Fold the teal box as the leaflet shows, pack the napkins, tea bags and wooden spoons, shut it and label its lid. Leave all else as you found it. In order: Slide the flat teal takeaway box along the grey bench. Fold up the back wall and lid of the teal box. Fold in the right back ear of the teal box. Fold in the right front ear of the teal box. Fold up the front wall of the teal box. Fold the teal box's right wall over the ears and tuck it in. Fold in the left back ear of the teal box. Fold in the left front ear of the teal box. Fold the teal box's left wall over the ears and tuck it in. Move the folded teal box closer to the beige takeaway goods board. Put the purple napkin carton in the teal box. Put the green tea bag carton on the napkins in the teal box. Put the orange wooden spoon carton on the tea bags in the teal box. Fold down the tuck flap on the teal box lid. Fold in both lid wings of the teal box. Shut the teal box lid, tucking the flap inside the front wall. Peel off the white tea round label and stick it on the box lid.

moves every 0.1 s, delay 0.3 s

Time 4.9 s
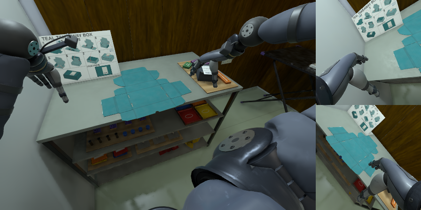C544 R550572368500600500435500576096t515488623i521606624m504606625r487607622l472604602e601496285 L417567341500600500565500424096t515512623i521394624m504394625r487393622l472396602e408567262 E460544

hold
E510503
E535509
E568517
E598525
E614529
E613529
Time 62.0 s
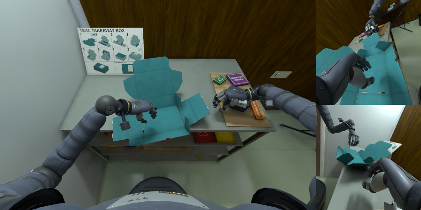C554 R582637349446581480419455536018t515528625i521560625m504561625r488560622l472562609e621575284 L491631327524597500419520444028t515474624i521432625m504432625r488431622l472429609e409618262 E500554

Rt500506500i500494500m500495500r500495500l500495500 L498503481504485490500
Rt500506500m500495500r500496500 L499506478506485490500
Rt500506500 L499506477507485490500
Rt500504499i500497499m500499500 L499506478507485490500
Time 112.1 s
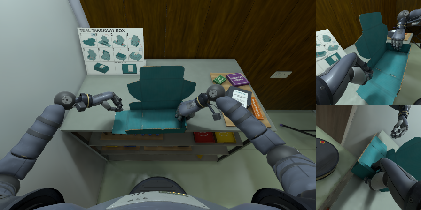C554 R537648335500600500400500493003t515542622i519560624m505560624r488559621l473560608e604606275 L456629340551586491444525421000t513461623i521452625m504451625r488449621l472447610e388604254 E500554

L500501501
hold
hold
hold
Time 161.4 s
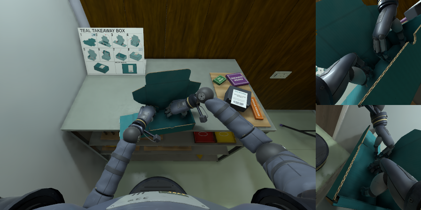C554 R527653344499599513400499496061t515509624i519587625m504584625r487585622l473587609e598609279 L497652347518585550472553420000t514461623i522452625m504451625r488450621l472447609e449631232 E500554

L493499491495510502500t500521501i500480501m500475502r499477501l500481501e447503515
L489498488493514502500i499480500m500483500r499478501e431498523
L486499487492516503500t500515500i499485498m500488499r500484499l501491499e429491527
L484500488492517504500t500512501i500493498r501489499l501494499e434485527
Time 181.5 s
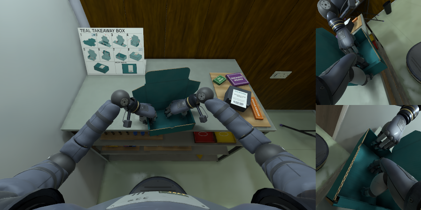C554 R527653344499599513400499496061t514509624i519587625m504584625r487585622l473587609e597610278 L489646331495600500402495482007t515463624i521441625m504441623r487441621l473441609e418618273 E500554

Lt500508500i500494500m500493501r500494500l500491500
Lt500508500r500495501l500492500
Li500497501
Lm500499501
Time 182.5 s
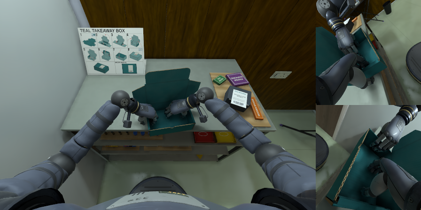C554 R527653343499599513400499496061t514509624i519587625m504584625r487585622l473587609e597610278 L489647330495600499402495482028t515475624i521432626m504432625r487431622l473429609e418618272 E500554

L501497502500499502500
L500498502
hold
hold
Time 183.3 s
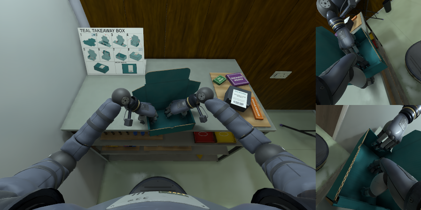C554 R527653343499599513400499496061t514509624i519587625m504584625r487585622l473587609e597610278 L489645331492600499402492481028t515475625i521431625m504432625r487431622l473429609e419617274 E500554

L496473504
L490482506
L486493507499500501500
L490503505
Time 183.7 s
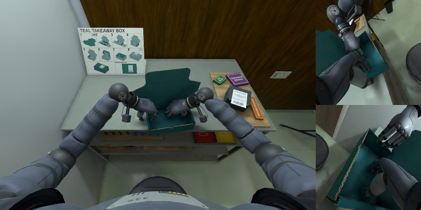C554 R527653343499599513400499496061t514509624i519587625m504584625r487585622l473587609e597610278 L489636331493600499402493480028t515475625i521431625m504432625r487431622l473429609e418616277 E500554

L497510503
L500515501
L499516501
L497522501e501506491
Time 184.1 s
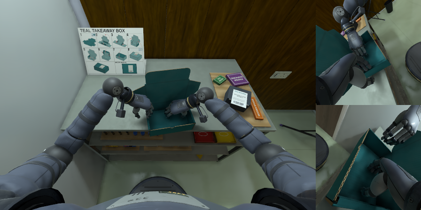C554 R527653343499599513400499496061t514509624i519586625m504584625r487585622l473587609e597610278 L484633333492600498402492480028t515475625i521431625m504432625r487431622l473429609e416614278 E500554

L495526500
L494526500i499495503m500496502
Li499493504
Li499492504m501494503
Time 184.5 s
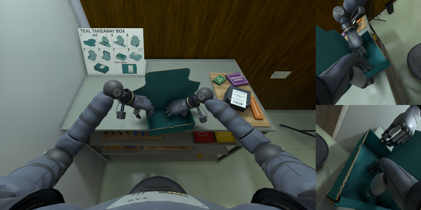C554 R527653344499599514400499496060t514510624i519587625m504584625r487585622l473587609e597610279 L485635334495600500402495480024t515475625i521436623m504435624r487431622l473429609e416615278 E500554

Li500490504m501493503
Li500489504m500493503
Li500488504m500493504
R501510501t502503501m500499500r500494500l500494500 L493525501i500487504m500492504
R501504501498498499500t502507500i502494500m500497500 L494521501i500486504
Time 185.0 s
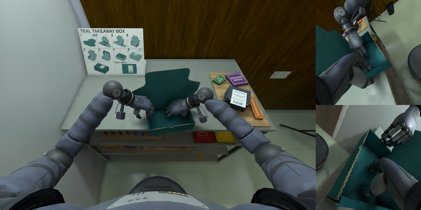C554 R527653344499599514400499496060t513510624i519587625m504584625r487585622l473587609e597610279 L485635334496600500402496479024t515475625i521437624m504434624r487431622l473429609e416615277 E500554

R500495502t502512500i502492501m500496500 L494518501m500492503
R499480505499497499500t502512499i501492500r500498500l499498500 L496513501i500486503
R497466506499496500500t501510499i500493500m500495500r500496500l499497500 L497507501i500486502m499493502
R497462506499495500500t501508499i500494500m500494500r500494500l500495500 L498502501m499495502
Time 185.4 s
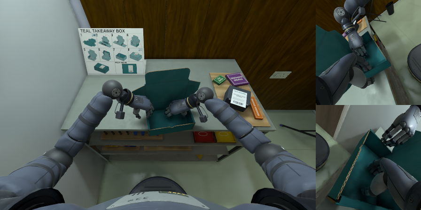C554 R527653343499599513400500495054t514514624i520584625m504582625r487580622l473581609e597610279 L485634334496600500402496480026t515475625i521435625m505432625r487431622l473429609e416615277 E500554

R500464505499496500500t500500501i500494500m500494500l500495500 L500498502
R510472505498497500500t499499501m500495500r500495500l500495500 L503494504500499501500i500501500m499498501
R521481505495499500500t499499501i500495500m500495500r500495500l500495500 L506493505501499499500i500509498m500501499
R519491503m500495500 L505496504501499498500i500510498m500505498
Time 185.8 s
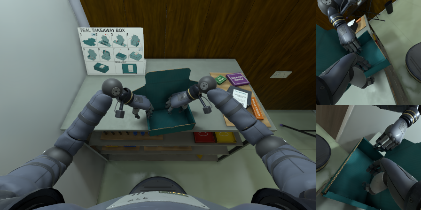C554 R526638344499599512401500489034t516526623i521575625m504576625r487575622l472577609e598605283 L484633332493600498402493480035t515475625i521422627m504428627r487431622l473429609e416614277 E500554

R509498501t500503500i500499500m500499500
Rt500501500i500499500m500498500 Lm500503499
Rt500503499i500498500m500499500
R503500500499500500500t500499500i501500500m500501500 L500500501
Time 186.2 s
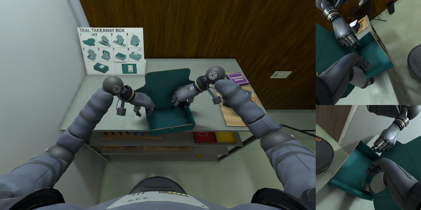C554 R532631345499600508401500488030t515525624i521569625m504569625r487569622l472571609e600601286 L485631334495600499403494478030t515475625i521430626m504429626r487431622l473429609e417614278 E500554

R520500503496501499500t500499500i501499500m500499500 L505500505501499497500m500501500
R535500505493502499500 L508501509501498494500
R527501504494502499500m500499500 L506502507501498496500
R510501501
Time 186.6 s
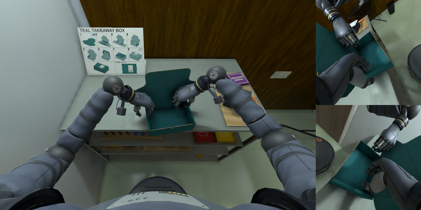C554 R534631346499600506401500488028t515526624i521569625m504569625r487569622l473571609e601601286 L486631335495600499403495478029t515475625i521432625m504431625r487431622l473429609e417614279 E500554

hold
hold
hold
hold
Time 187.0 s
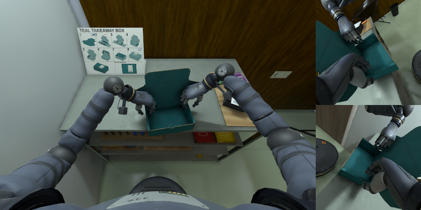C554 R543631347500600499401500490027t515526624i521568625m504568625r487569622l473571609e604598285 L488632337500600500403500476028t515475625i521432625m504432625r487431622l473429609e418615278 E500554

L501500499
R500501500
L500500499
hold
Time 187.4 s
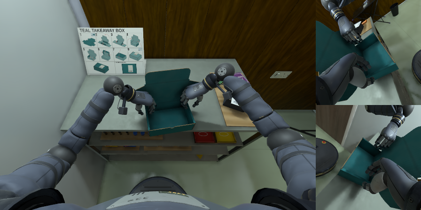C554 R543631347500600500401500490027t515526624i521568625m504568625r487569622l473571609e604598285 L488632337500600500403500476028t515475625i521432625m504432625r487431622l473429609e418615278 E500554

hold
R500507500 L500506500
R500514500 L500513500
R500518500 L500517500
R500519500 L500518500
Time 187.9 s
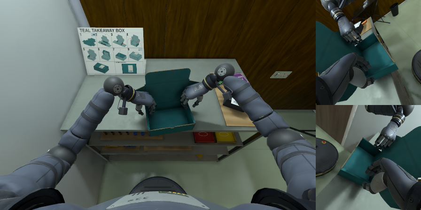C554 R543631347500600500401500490027t515526624i521568625m504568625r487569622l473571609e604598285 L488632337500600500403500476028t515475625i521432625m504432625r487431622l473429609e418615278 E500554

R500518500 L500518500
R500515500 L500515500
R500509500 L500509500
hold
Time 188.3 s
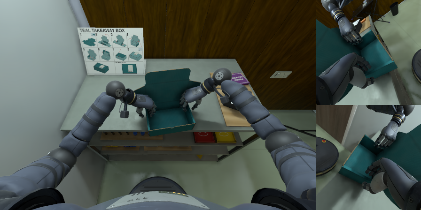C554 R543639347500600499401500490027t515526624i521568625m504568625r487569622l473571609e603600284 L488638337500600500403500476028t515475625i521432625m504432625r487431622l473429609e418616276 E500554

hold
Rt500503500i500496500m500496500r500496500l500496500 Lt500495500i500504500m500505500r500505500l499504500
Rt500504500m500495500r500495500l500495500 Lt500494500i500505500
Ri500495500m500495500r500495500l500495500 Lt500494500i500505500m500506500r500505500l500505500
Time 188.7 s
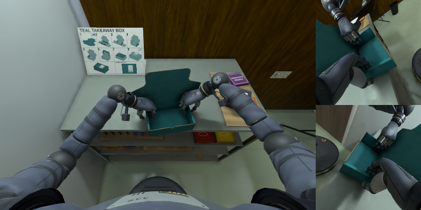C554 R543643347500600500401500490027t515526624i521568625m504568625r487569622l473571609e602601284 L488643337500600500403500476028t515475625i521432625m504432625r487431622l473429609e418617274 E500554

Rt500504500i500495500m500495500r500495500l500495500 Lt500494500i500505500m500506500r500506500l500506500
Rt500503500i500495500m500495500r500495500l500495500 Lt500495500i500505500m500506500r500505500l500506500
Rt500503500i500495500m500495500r500495500l500495500 Lt500495500i500506500m500506500r500506500l500506500
Rt500503500i500495500m500495500r500495500l500495500 Lt500494500i500506500m500506500r500506500l500506500
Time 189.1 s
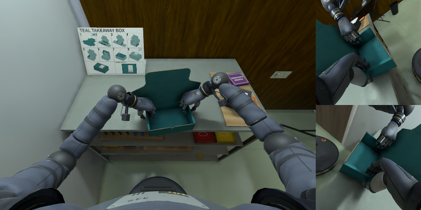C554 R543643347500600500401500490019t515529624i521563625m504563625r487564622l472566609e602601284 L488643337500600500403500476017t515469625i521437625m504438626r487437622l472434609e418617274 E500554

Rt500504500i500495500m500497500r500499500l500495500 Lt500499499i500506499m500501499r500501500l500506500
Rt500504500i499495500m500500499l500495500 Li500506500l500501500
Rt500502500i499499499l500499500 Lt501491497i500503499m501504498r501503499l501502499
Rt501507498i499496498m500496499r500498499l501498499 Lt502482495i500506497m501506498r501503499l501502499
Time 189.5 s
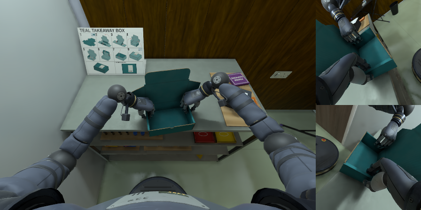C554 R543643347500600500401500490009t515533624i522557626m504558626r487559622l472560609e602601284 L488642337500600500403500476007t515465626i521443626m504443627r487442623l472441610e418617274 E500554

Rt501515495i500492497m500494499r500497499l501497499 Lt502475492i499510495m501508498r501504498
Rt502520492i499488496m500493498l501498499 Lt502475490i499511495m500508497r500504498
Lt502476491
R501500500t502520492i499488495m501493497r501497499
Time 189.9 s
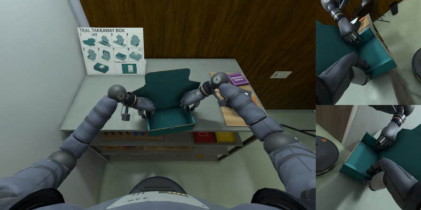C554 R543643347500600500401500490006t515535624i521556625m504557625r487559622l472558609e602601284 L488642337500600500403500476005t515464625i521445625m504443626r488442622l472442609e419617274 E500554

Rl500498500
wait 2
R501499500 L499499500
R501493500l501497499 L499492500
R500485499 L498484500
R496478498500503500500 L494478502500501500500
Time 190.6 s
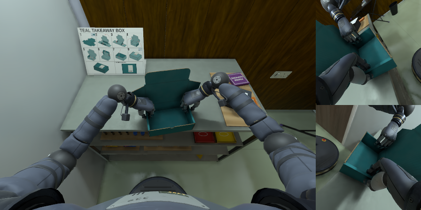C554 R543643347500600500401500489004t515536624i521555625m504556625r488558622l472558610e602601284 L488642337500600500403500477004t515464625i521445625m504443626r487442622l472442609e418617274 E500554

R491473497500505500500 L488473504500503500500
R486469496500506500500 L483469506500505500500
R483467495500507500500 L480467507500506500500
R482466494500507500500 L479466507500506499500
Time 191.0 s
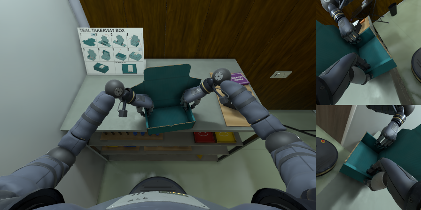C554 R542636346500600500400500492004t515536624i521555625m504556625r488558622l472558609e603600284 L487635337500600500402500479004t515464625i521445625m504443626r487442622l472442610e417615277 E500554

R482467494500507500500e495497507 L480467507500506500500
R485472495500506500500 L483472506500505500500
R489479496500505500500 L487479505500504500500
R494488498 L493489503
